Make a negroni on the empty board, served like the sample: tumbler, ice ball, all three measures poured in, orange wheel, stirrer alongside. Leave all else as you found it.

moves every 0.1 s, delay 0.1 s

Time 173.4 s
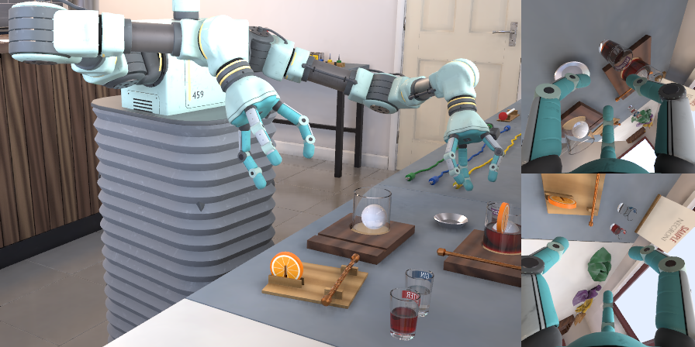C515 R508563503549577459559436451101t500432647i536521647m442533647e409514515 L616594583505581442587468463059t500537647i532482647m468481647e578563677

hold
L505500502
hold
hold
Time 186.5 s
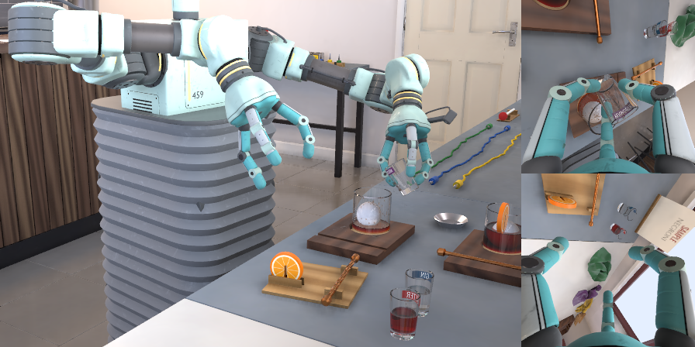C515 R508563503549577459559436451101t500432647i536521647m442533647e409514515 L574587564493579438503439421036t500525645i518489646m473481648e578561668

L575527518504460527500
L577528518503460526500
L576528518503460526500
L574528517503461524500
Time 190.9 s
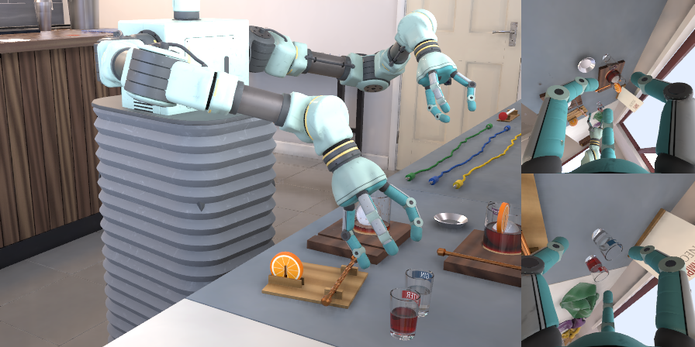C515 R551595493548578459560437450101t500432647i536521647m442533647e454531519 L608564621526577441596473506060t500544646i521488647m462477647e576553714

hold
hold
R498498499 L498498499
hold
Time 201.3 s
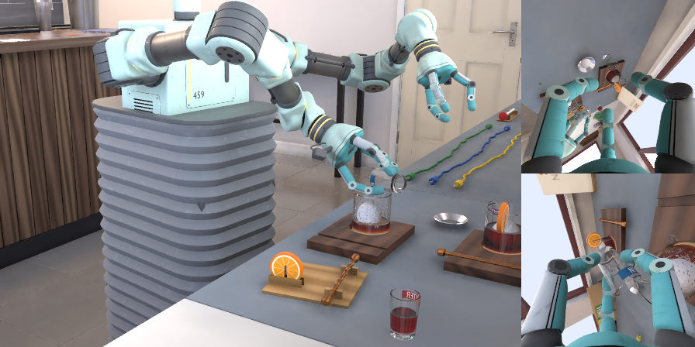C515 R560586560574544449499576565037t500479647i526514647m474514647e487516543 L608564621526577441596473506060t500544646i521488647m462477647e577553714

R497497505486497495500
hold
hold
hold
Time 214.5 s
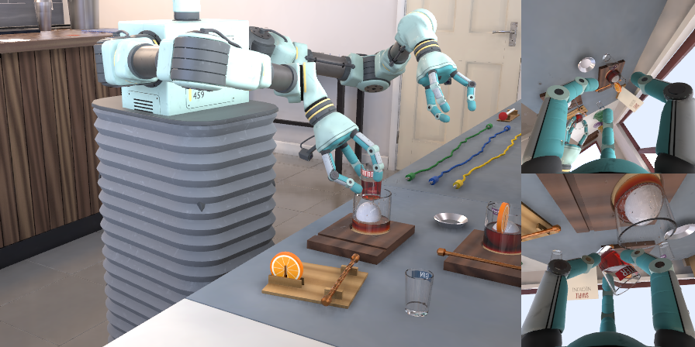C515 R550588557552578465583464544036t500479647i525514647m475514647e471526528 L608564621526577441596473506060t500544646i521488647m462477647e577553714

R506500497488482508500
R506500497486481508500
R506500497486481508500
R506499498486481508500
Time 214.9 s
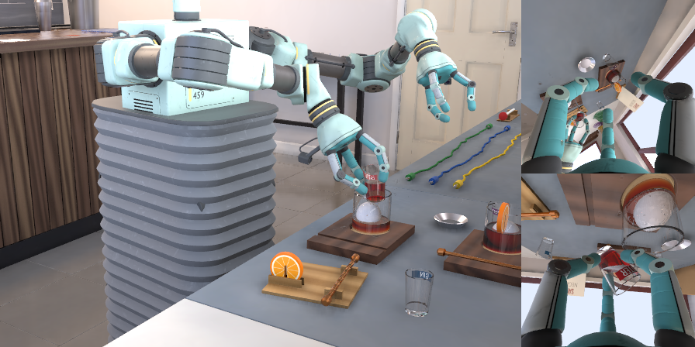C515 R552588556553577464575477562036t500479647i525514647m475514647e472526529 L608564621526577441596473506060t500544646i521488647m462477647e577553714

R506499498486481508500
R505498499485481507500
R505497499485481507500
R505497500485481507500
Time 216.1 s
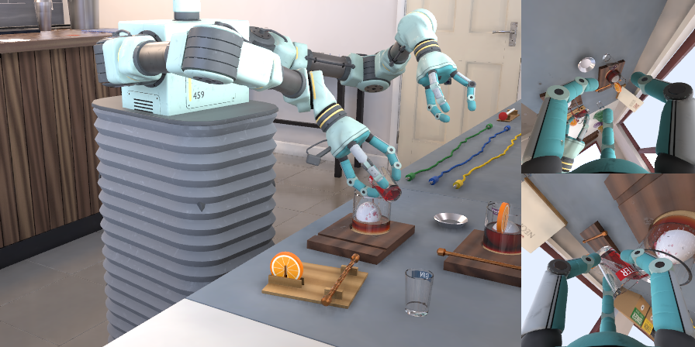C515 R559588556561568459522535591036t500479647i525514647m475514647e477523533 L608564621526577441596473506060t500544646i521488647m462477647e577553714

R502498506480486501500
R502497507479487501500
R501496506478487499500
R500496507477488498500e512500510
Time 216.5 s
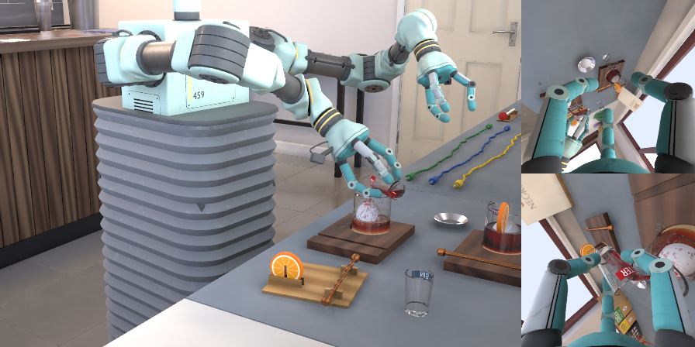C515 R560587557566560455509553584036t500479647i525514647m475514647e479523535 L608564621526577441596473506060t500544646i521488647m462477647e577553714

R499495508477489497500
R498495508477491496500
R498494509477492495500
R497495508478494494500
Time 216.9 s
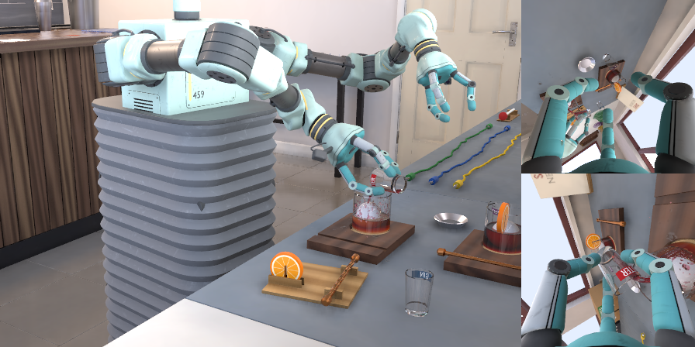C515 R560586560573546450501573569036t500479647i525514647m475514647e483523538 L608564621526577441596473506060t500544646i521488647m462477647e577553714

R497495507480495493500
R497497505
R497498503493498497500
hold
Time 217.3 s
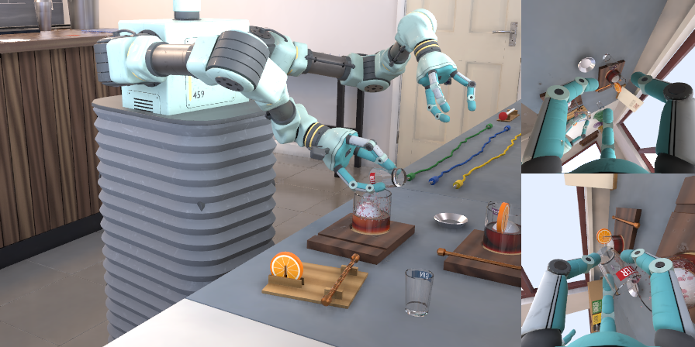C515 R560584562579529447502586550036t500479647i525514647m475514647e487528541 L608564621526577441596473506060t500544646i521488647m462477647e577553714

R498498501499500499500
hold
hold
hold
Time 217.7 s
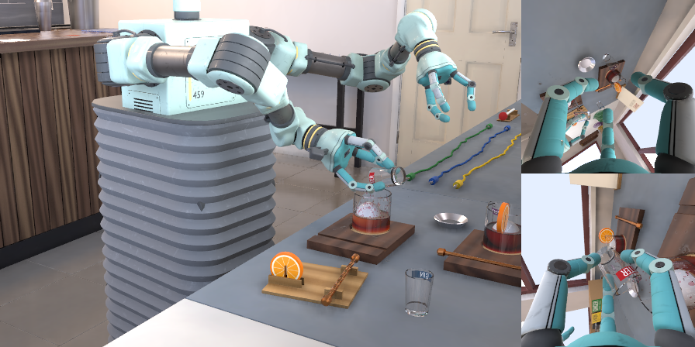C515 R560584562580527446503587549036t500479647i525514647m475514647e487529541 L608564621526577441596473506060t500544646i521488647m462477647e577553714

R499500497507502502500
R499501495514504504500
R499502491525508505500
R499502489533511506500e483483486
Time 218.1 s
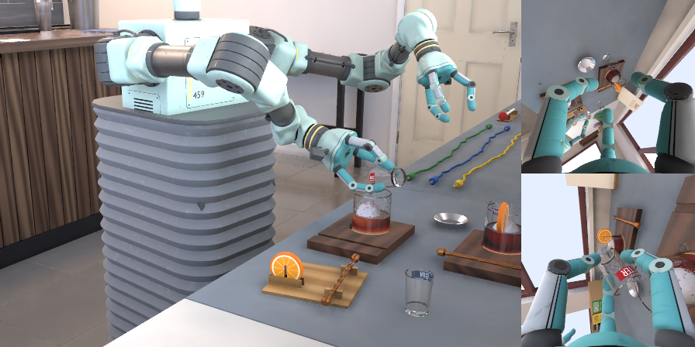C515 R560585561578532447502584554036t500479647i525514647m475514647e487528541 L608564621526577441596473506060t500544646i521488647m462477647e577553714

R498501488539516504500
R495499488542520502500
R492497490542525498500
R490496491542528496500
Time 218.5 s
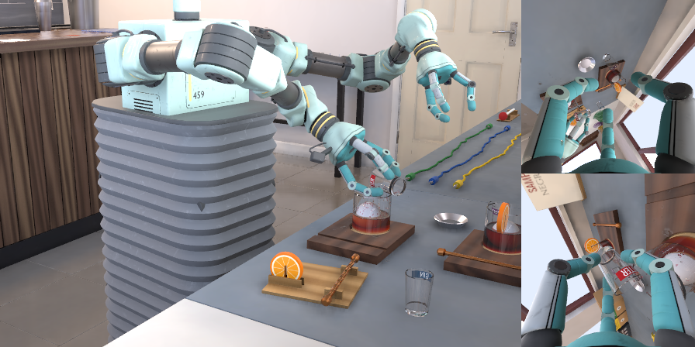C515 R560587558568555452509558581036t500479647i525514647m475514647e481523536 L608564621526577441596473506060t500544646i521488647m462477647e577553714

R489496494540531493500
R488496496537534491500
R488496499534536488500
R487497501532537486500
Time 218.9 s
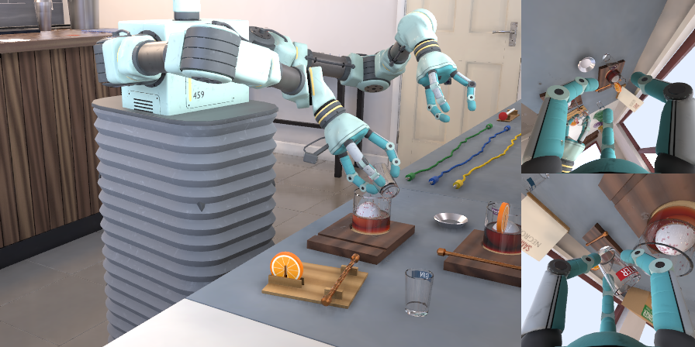C515 R556586556557573461545512588036t500479647i525514647m475514647e474523531 L608564621526577441596472506060t500544646i521488647m462477647e577553714

R487497500530538485500
R487498497529539484500
R488498483527540485500
R491498465524541485500
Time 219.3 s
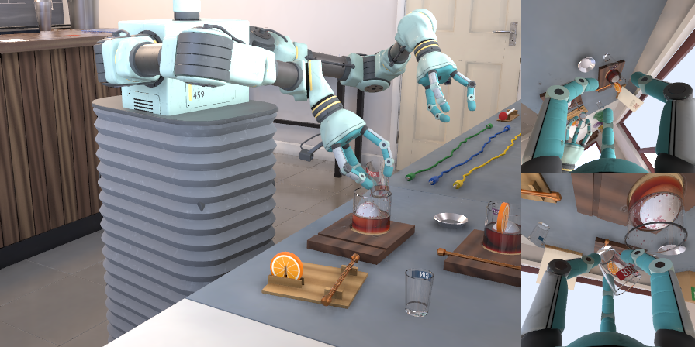C515 R553586556553576464573480565036t500479647i525514647m475514647e472525529 L608564621526577441596473506060t500544646i521488647m462477647e577553714

R493498444521541487500
R496498431517540488500
R497498422515539488500
R498498418513538489500
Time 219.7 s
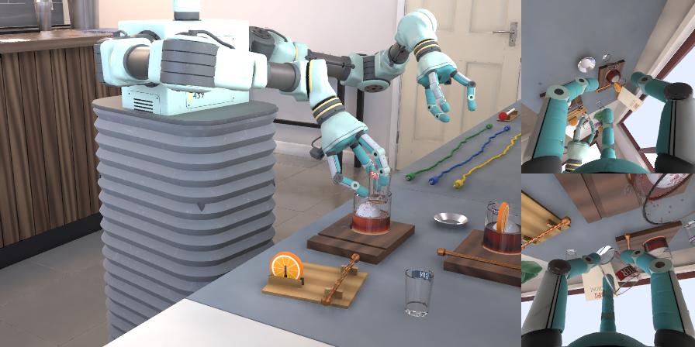C515 R551586541548578460588457520036t500479647i525514647m475514647e466527525 L608564621526577441596473506060t500544646i521488647m462477647e577553714

R498498417512537488500
R498498417512537488500
R497498417511537487500e497508498
R497499417510537487500e503508501
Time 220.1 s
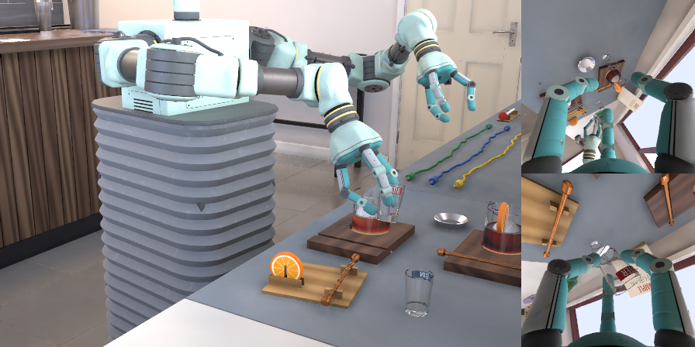C515 R551586515539579453581446476036t500479647i525514647m475514647e461530522 L608564621526577441596472506060t500544646i521488647m462477647e577553714

R497504418509537487500
R498512422509536487500
R498531431507532488500
R498547443505526490500
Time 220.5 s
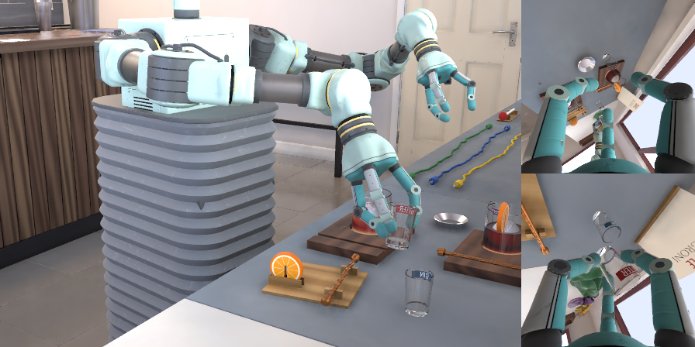C515 R550588485528581448551442437036t500479647i525514647m475514647e464535523 L608564621526577441596473506060t500544646i521488647m462477647e576552714

R498557459503519492500
R498557472502513495500
R498546485501507497500
R499534494500503498500
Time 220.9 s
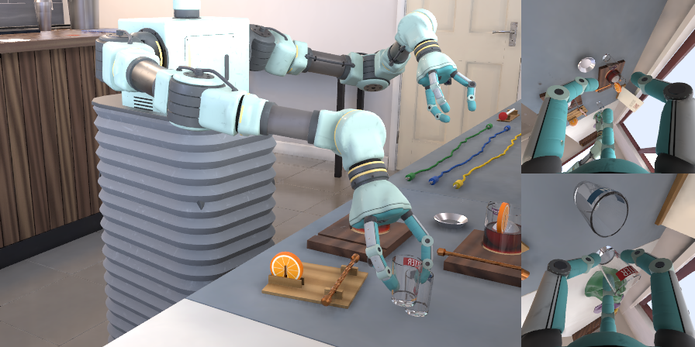C515 R550603472523581446532442426036t500479647i525514647m475514647e470544528 L608564620526577441596473506060t500544646i521488647m462477647e576552714

R499519500
hold
hold
hold
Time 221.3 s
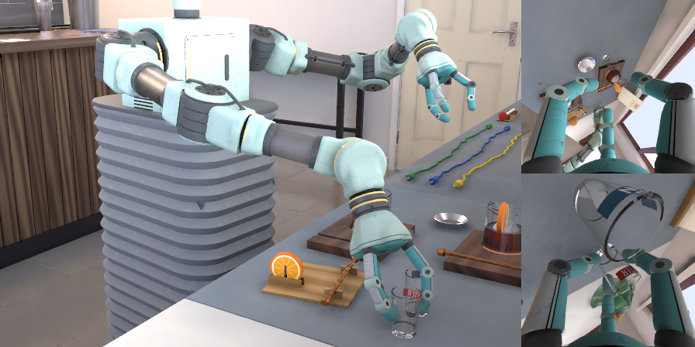C515 R550612470523581446529441425036t500479647i525514647m475514647e473550531 L608564621526577441596472506060t500544646i521488647m462477647e576552715

hold
hold
hold
hold
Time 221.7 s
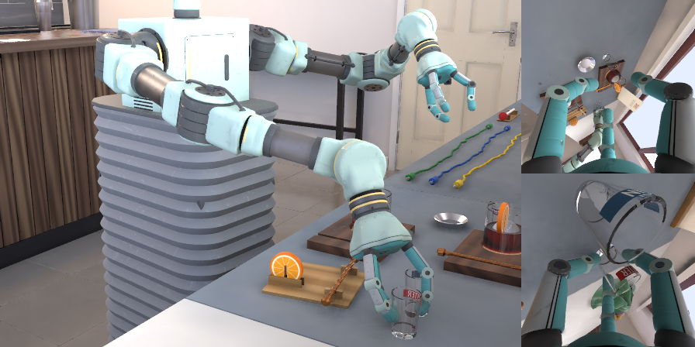C515 R550613470523581446529441425036t500479647i525514647m475514647e473550531 L608564621526577441596473506060t500544646i521488647m462477647e576552715

R497498502
hold
hold
hold
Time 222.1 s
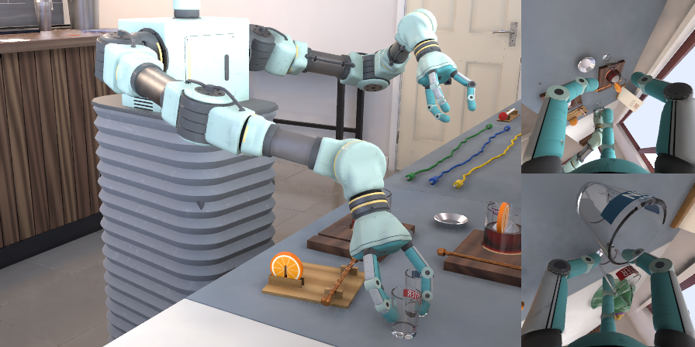C515 R550613470523581446529441425036t500479647i525514647m475514647e473550531 L608564621526577441596473506060t500544646i521488647m462477647e576552715

hold
Rt500496500i507504500m493504500
Rm494504500
Rm494504500
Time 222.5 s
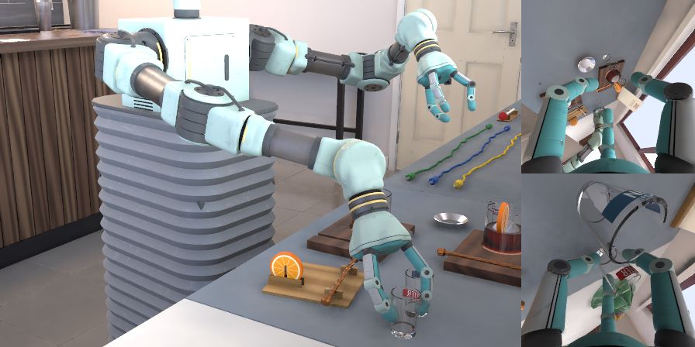C515 R550613470523581446529441425038t500479647i526515647m474515647e473550530 L608564621526577441596473506060t500544646i521488647m462477647e576552714

Ri507504500m493504500
Ri506504500m493504500
Ri506504500m493504500
Ri504503499
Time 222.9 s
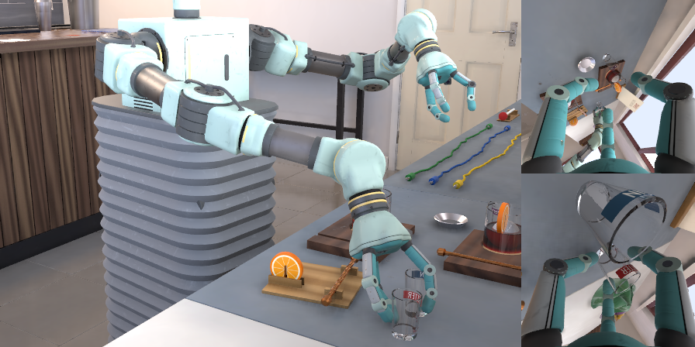C515 R550612470523581446529441425053t500475647i535520647m466520647e473550530 L608564621526577441596473506060t500544646i521488647m462477647e576552714

hold
hold
hold
R496485508t500486500i495497500m505497500
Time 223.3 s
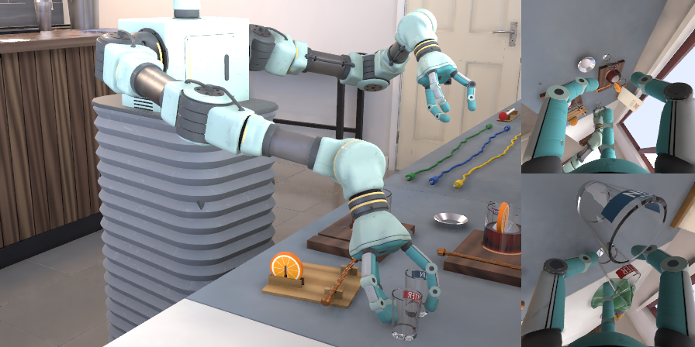C515 R550612470523581446529441425059t500475647i538522647m462522647e473550530 L608564621526577441596473506060t500544646i521488647m462477647e576552714

R493470514
R489454521500501499500
R483449525501502497500
R472458530504505492500
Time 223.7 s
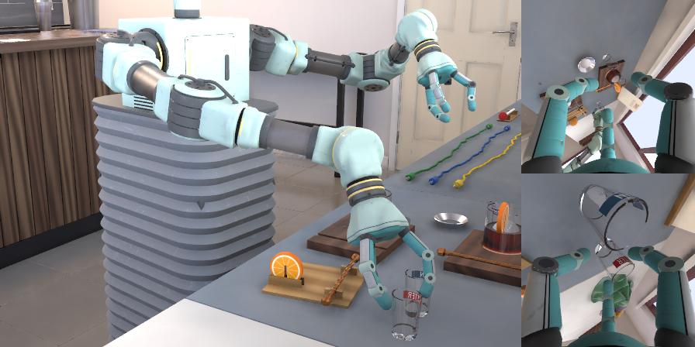C515 R549606473523581446529441425062t500462647i534520647m466520647e468546527 L608564620526577441596473506060t500544646i521488647m462477647e576552714

R460471533508508486500e441484472
R448485536512512480500
R438493540516515475500
R430498544520518472500
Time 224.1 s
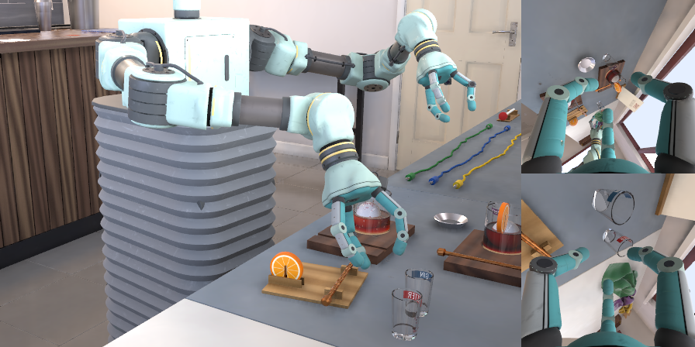C515 R539595483530581449516443420061t500461647i534520647m466519647e451540518 L608564621526577441596473506060t500544646i521488647m462477647e576553714

R426499546524519471500
R425500547527519473500
R427500547529519475500
R433500543529517479500
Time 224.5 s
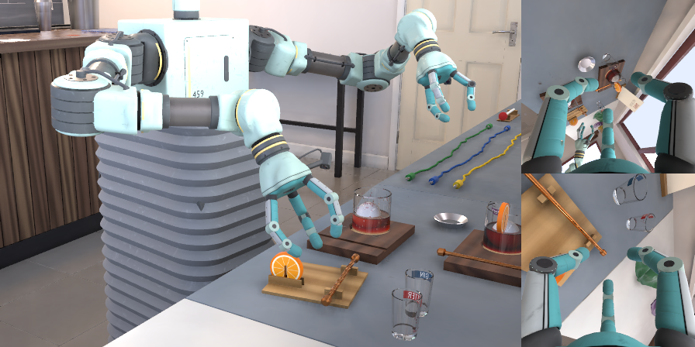C515 R517594497545580460485463408061t500461647i534520647m466519647e420542513 L608563620526577441596472506060t500544646i521488647m462477647e576553714

R444500536526514484500e430495513
R460500526519510490500e450494511
R477499515512506494500
hold
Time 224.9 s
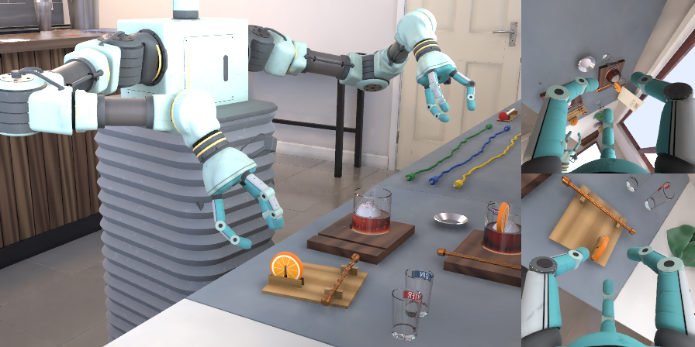C515 R498594510556579474465495407061t500461647i534520647m466519647e396542516 L608563620526577441596472506060t500544646i521488647m462477647e576553714

hold
R499499501
hold
R500500500t500504500i497498500m504498500
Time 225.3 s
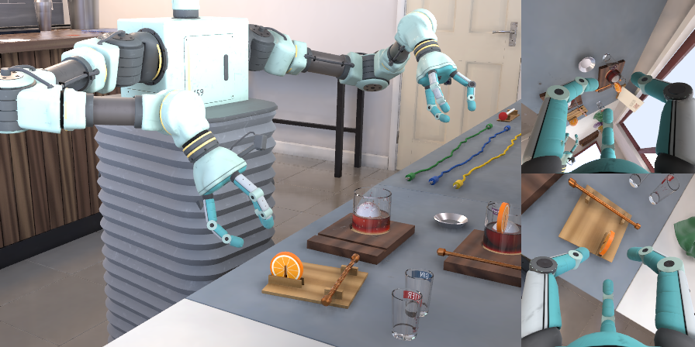C515 R496595512557579477462500407061t500461647i534520647m466519647e393542517 L608564620526577441596473506060t500544646i521488647m462477647e576552714

R505506499t500511500i491494500m505497500
R512515496t500505500m505497500
R519523495t500506500i495497500m505497500
R522528493t500503500i497499500m505497500
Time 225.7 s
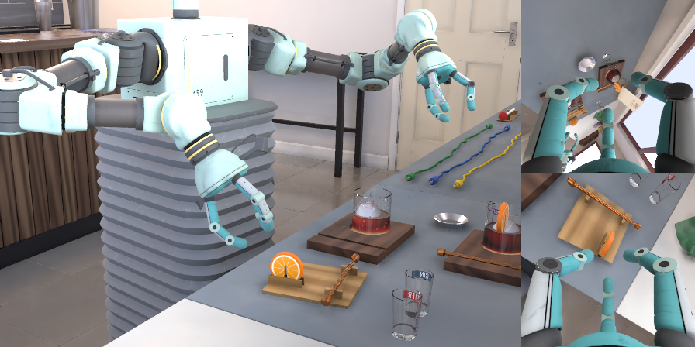C515 R497596511557579477462500407048t500469647i527515647m471517647e394543517 L608563620526577441596472506060t500544646i521488647m462477647e576552714

R521527493t500505499i496498499m504498499
R517524494499500500500t500502500i499499500
R511516496m501499500
Rt500499500
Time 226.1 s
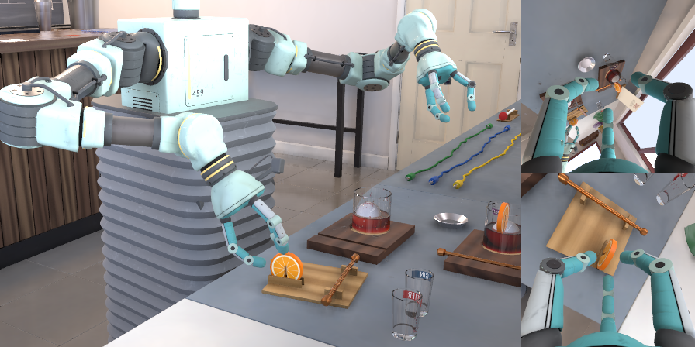C515 R504605509557579477462500407039t500473646i524514646m475514646e401548516 L608564620526577441596472506060t500544646i521488647m462477647e576552714

hold
hold
hold
hold
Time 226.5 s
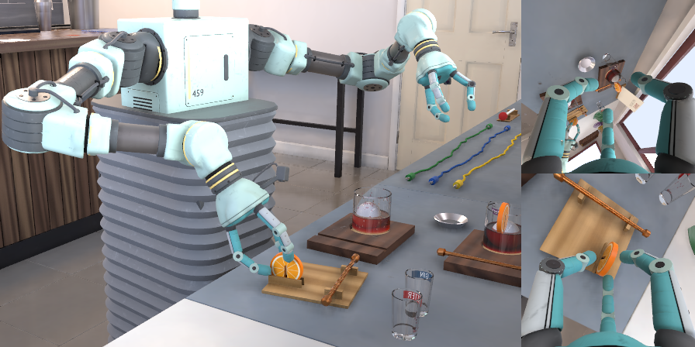C515 R506608508557579477462500407040t500472646i524513647m475514647e403549515 L608563620526577441596472506060t500544646i521488647m462477647e576552714

hold
R501499500
hold
hold
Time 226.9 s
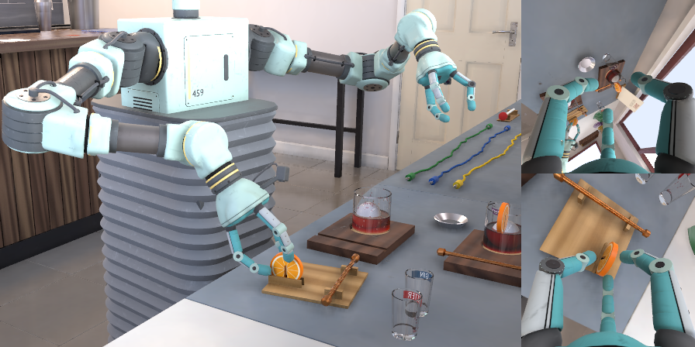C515 R506608508557579477462500407040t500472646i524513647m476514647e403549515 L608563620526577441596472506060t500544646i521488647m462477647e576552714

hold
hold
Rt500505500i495498500m505497500
hold
